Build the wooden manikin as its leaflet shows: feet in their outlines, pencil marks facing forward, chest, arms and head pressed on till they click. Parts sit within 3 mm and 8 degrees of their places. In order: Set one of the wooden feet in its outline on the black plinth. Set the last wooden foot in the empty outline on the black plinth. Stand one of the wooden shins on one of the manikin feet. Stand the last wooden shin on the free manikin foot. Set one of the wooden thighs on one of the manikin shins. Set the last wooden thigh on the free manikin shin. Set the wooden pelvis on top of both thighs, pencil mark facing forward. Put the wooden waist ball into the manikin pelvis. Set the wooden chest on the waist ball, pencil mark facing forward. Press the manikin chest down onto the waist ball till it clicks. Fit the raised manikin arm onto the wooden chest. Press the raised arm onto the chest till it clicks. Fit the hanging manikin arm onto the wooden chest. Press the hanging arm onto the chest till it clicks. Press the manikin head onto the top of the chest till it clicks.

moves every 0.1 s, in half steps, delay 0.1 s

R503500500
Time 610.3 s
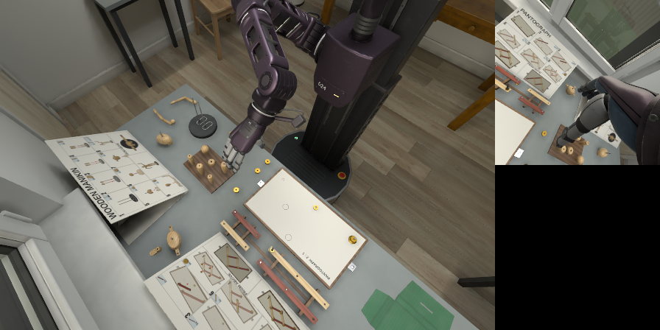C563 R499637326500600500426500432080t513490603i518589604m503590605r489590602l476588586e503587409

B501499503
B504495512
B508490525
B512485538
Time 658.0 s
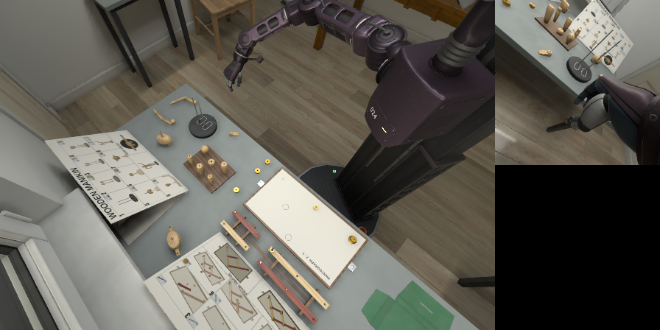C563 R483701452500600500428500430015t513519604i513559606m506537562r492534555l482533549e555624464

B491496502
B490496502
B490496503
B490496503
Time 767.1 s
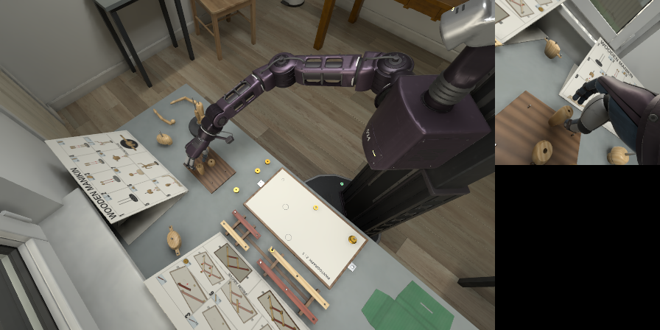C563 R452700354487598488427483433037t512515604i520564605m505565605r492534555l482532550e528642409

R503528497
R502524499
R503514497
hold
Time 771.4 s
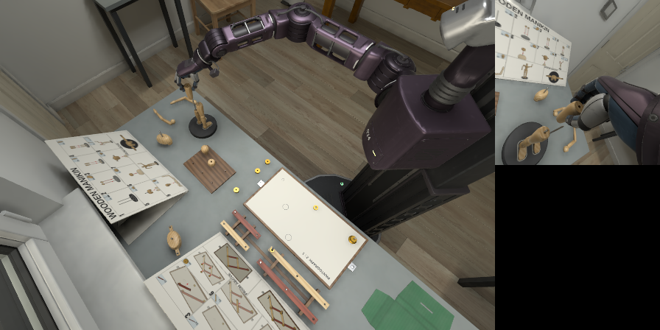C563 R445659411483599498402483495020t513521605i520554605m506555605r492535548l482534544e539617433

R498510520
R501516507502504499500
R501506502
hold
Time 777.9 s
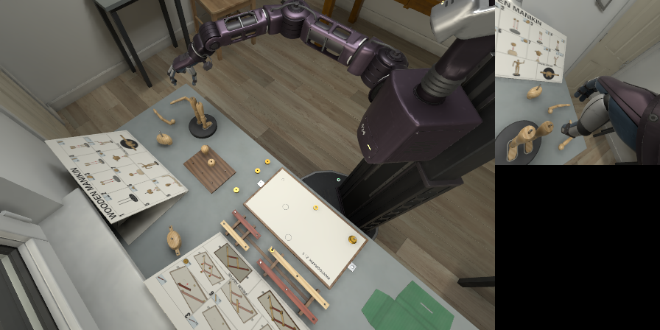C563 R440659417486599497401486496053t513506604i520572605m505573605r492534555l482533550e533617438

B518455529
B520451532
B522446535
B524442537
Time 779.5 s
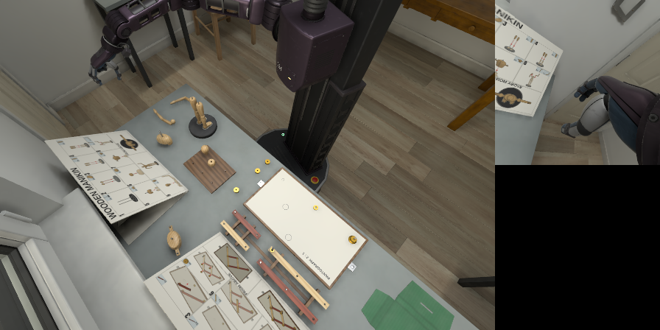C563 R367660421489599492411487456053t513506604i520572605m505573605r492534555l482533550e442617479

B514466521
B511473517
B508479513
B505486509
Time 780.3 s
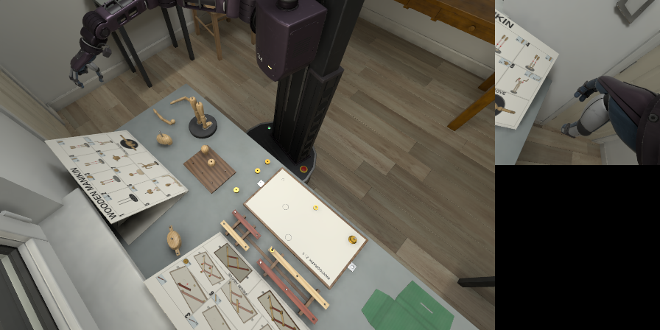C563 R355660418490599491415486449053t513506604i520572605m505573605r492534555l482533550e427617482

hold
hold
hold
hold
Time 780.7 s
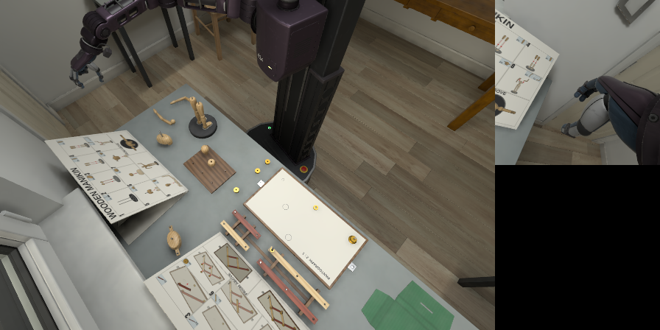C563 R355660418490599491415486449053t513506604i520572605m505573605r492534555l482533550e427617482

R519512492500492497500
R534528485498484494500
R551544477497474490500
R560552472497468487500
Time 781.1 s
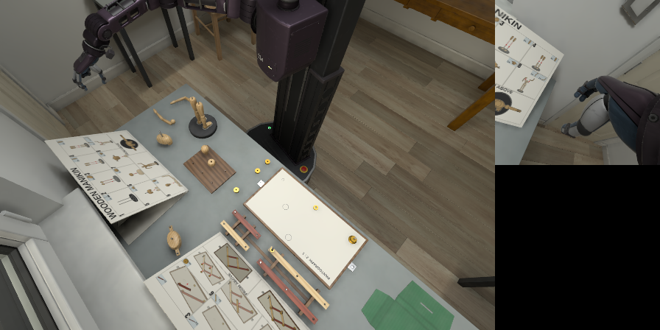C563 R359663416493599490418488444053t513506604i520572605m505573605r492534555l482533550e427619483

R566560467497466487500
R570564466496464485500
R570562466496464485500
R569560467496464485500
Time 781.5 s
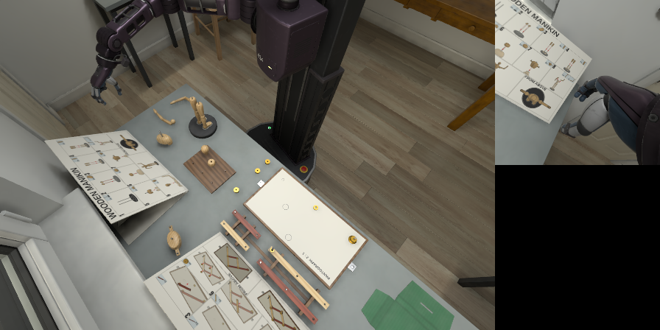C563 R371674411503599488431493428053t513506604i520572605m505573605r492534555l482533550e427624484

R569562464496464485500
R569562464496466485500
R570564466496466485500e501540479
R569564467496464485500
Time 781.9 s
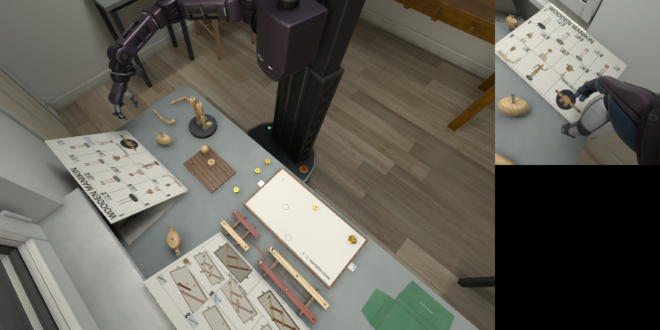C563 R384686404516598487450497414053t513506604i520572605m505573605r492534555l482533550e427633482

R566562467497464487500
R564556468497466487500
R555548473498472488500
R542536479498480491500
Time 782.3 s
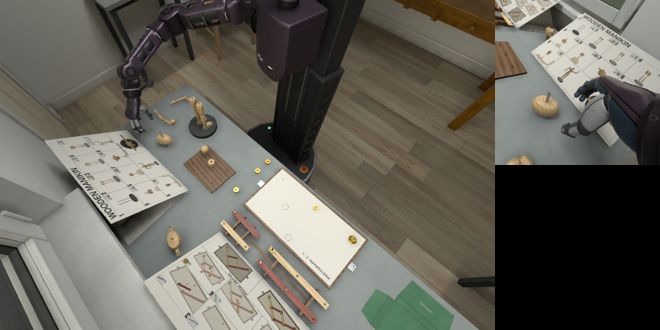C563 R399700397530595491474499403053t513506604i520572605m505573605r492534555l482533550e428643475

R525520487499488496500
hold
R503500500
hold
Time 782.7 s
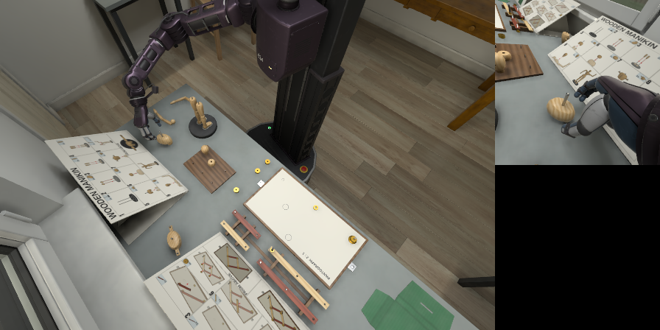C563 R403704395533594493482499402053t513506604i520572605m505573605r492534555l482533550e429646472

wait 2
R517508486500502500500
R529518476500504500500
R532530476
R520534486500502500500
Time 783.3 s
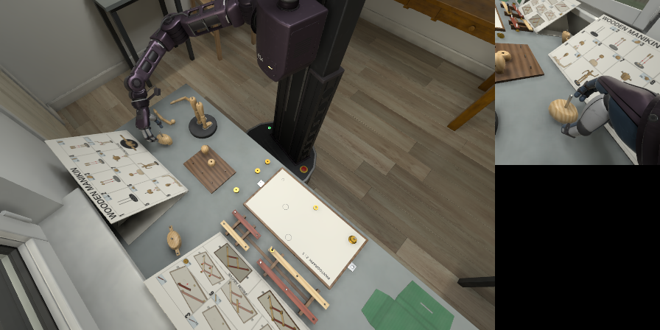C563 R406706393533594492480499402053t513506604i520572605m505573605r492534555l482533550e429647472

R511536494
R503532497
R502520499
hold
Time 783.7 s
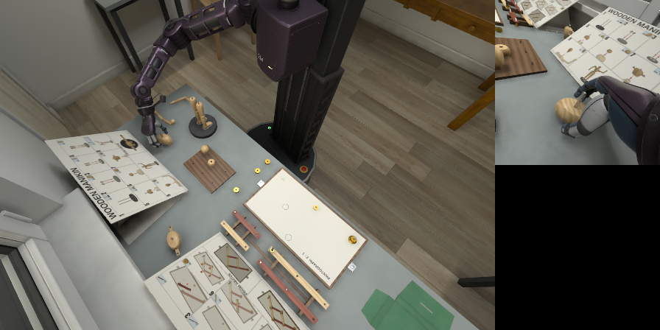C563 R408713391533594492479499402053t513506604i520572605m505573605r492534555l482533550e430651470

hold
hold
Rt500506500i500494500m501495500
hold
Ri500495500m500495500
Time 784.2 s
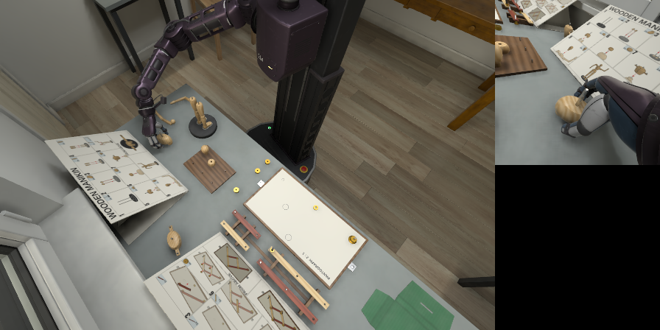C563 R408714391533594492479499402051t513507604i520571605m505572605r492534555l482533550e431651470

Rt500504500i500495500m500495500
Rt500504500i500495500m500495500
Rt500504500i500495500m500495500
Rt500499500i500498500m500495500
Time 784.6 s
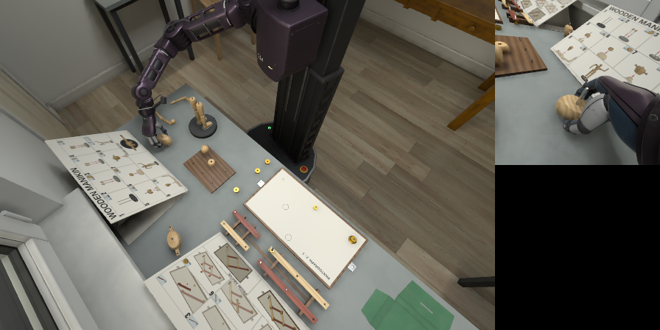C563 R408714391533594492479499402039t513513604i520564605m505565605r492534555l482533550e431651470

Rt500502500m500499500
Rt500508499i500498500m500498499r500500499l500500499
Rt500511499i500497500m500498499r500500497l501500498
hold
Rt501510499i500494499m500495499l501501498
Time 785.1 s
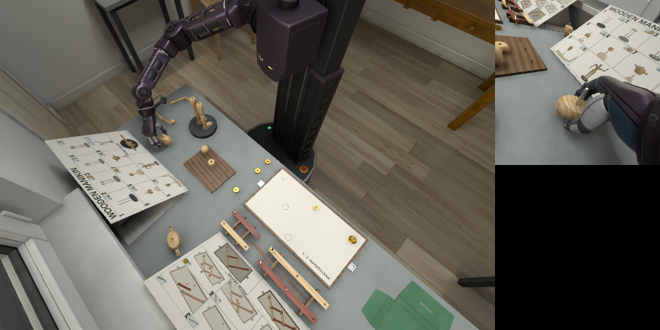C563 R408714391533594492479499402036t513514604i520563605m505564605r492534554l482533549e431651470

Rr500500498l501500498
Rr500500498l500500498
Rr500500498l500500498
R503496500
R504476502500502500500i499495499r500500498l500500498e492480509
R503452503500506500500e489460524
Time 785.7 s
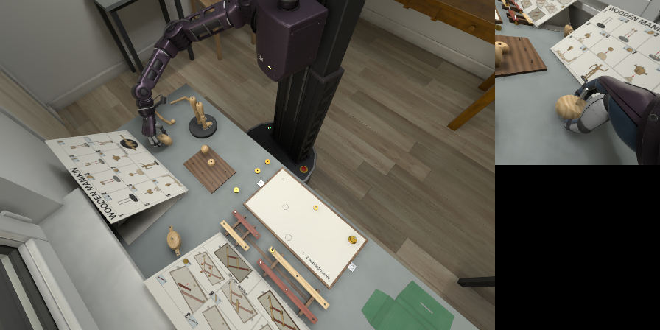C563 R408714391533594492479499402036t513514605i520562605m506563605r492534550l482533545e431651470

R505426509500516500500
R507410515500524500500r500501498l500501499
R510398518500528500500
R511390520502530499500
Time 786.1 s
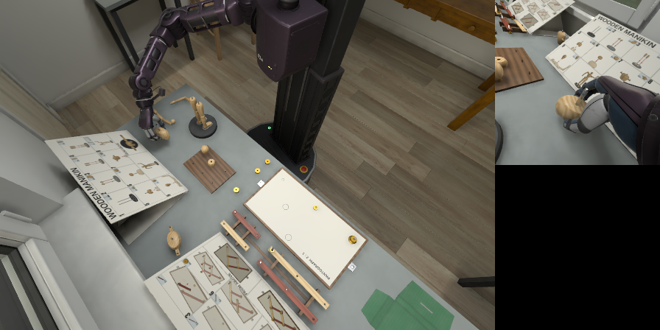C563 R409699393532594488468499405036t513514605i520562605m506563605r492534548l482534544e428638480

R511390520502530499500
R511390520502530499500e504426546
R511390520499530498500r499501499l500501499e509432542
R511390520499530498500
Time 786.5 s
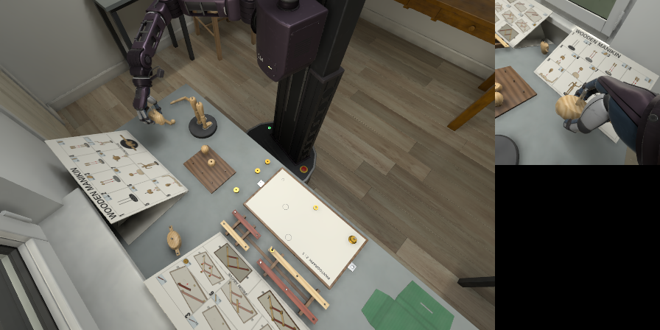C563 R410677397529594482449500414036t513514605i520562605m506563605r492535548l482534543e428623489

R510396518502530499500
R508402516502528499500
R509420514502522499500
R508438509500516500500
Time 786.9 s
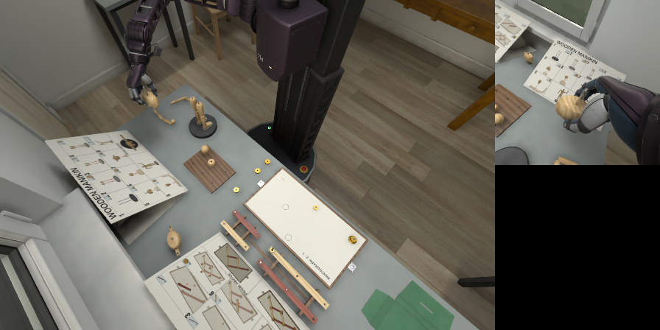C563 R411657401525594477433500426036t513514605i520562605m506563605r491535547l482535542e431615494

R505464503500510500500
R503486500
hold
hold
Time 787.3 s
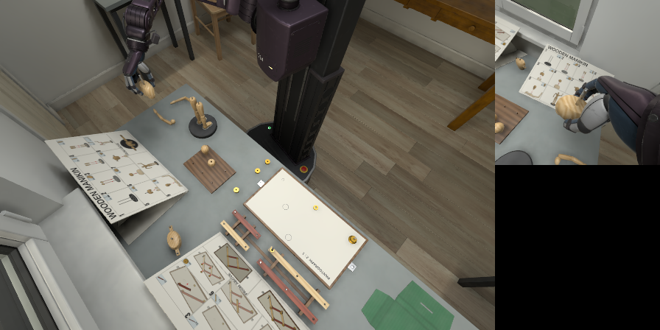C563 R412651402524594475429500430036t513514605i520562605m506563605r491535547l482535542e431613495

hold
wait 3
B496501500
B485504500
R506498501 B470509500
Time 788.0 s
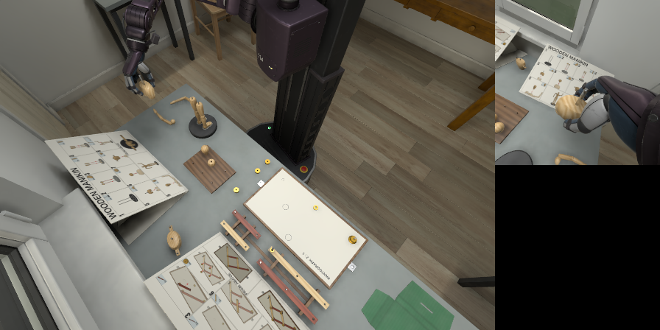C563 R412652402524594475429500430036t513514605i520562605m506563605r491535547l482535542e433613496

B457513500
B448515500
B445515500
B448515500
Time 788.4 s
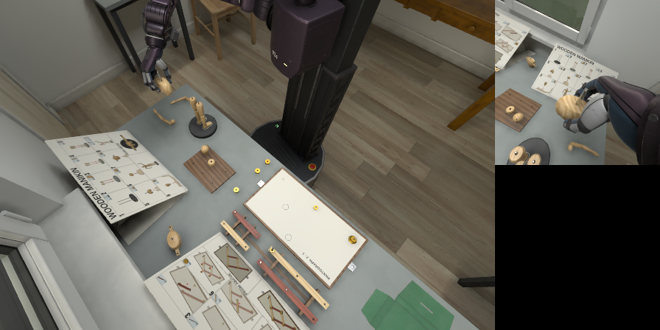C563 R429651406524594475429500430036t513514605i520562605m506563605r491535547l482535542e448613500

B457512500
B471508500
B486504500
hold
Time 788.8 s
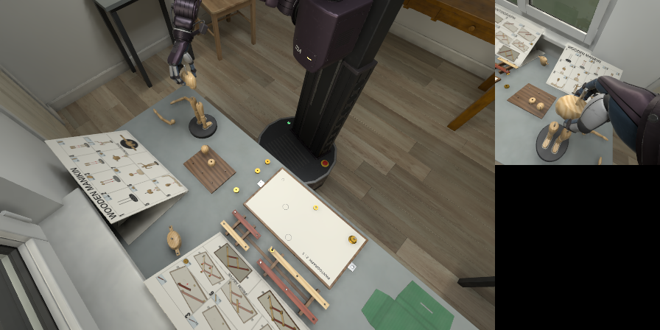C563 R448651412523594475429499430036t513514605i520562605m506563605r491535547l482535542e466613506

hold
hold
hold
hold
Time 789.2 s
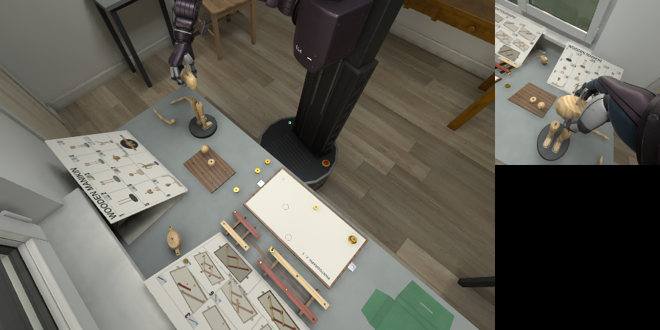C563 R447652412524594475429500430036t513514605i520562605m506563605r491535547l482535542e467613506

hold
hold
R502518499
R502538499
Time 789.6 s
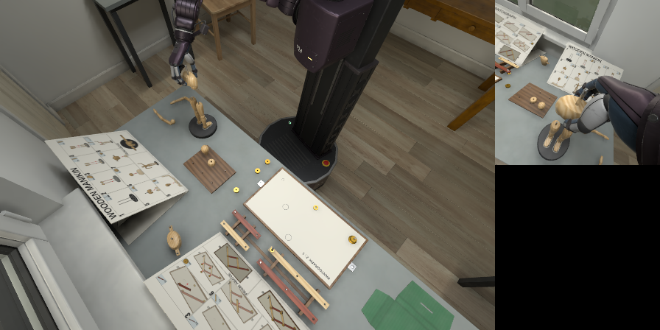C563 R447651412524594475429500430036t513514605i520562605m506563605r491535547l482535542e467613506

R500554500
R500554500
R501550502
R503542500
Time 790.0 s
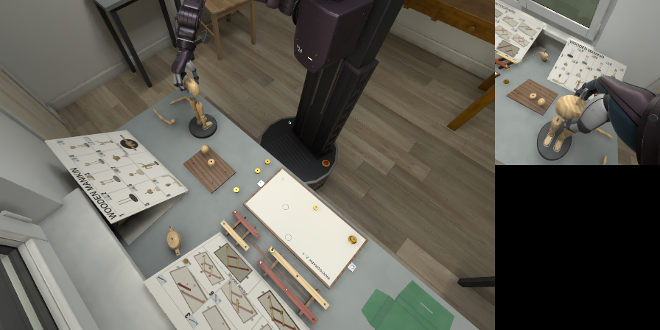C563 R447660412524594476429500430036t513514605i520562605m506563605r491535547l482535542e466617506

R503524500
R502508499
hold
hold
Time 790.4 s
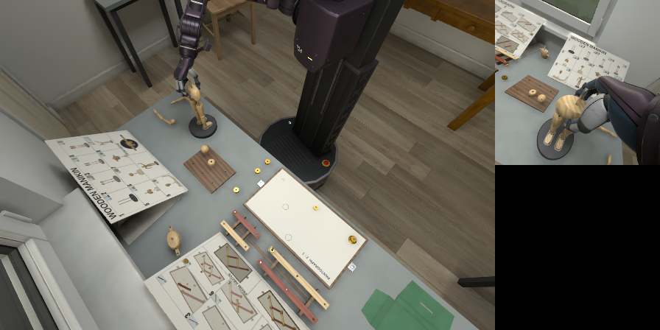C563 R447666412524594475429500430036t513514605i520562605m506563605r491535547l482535542e466620506

hold
R502502499500498500500
R502506499501496502500
R503510497500494503500
R503508497
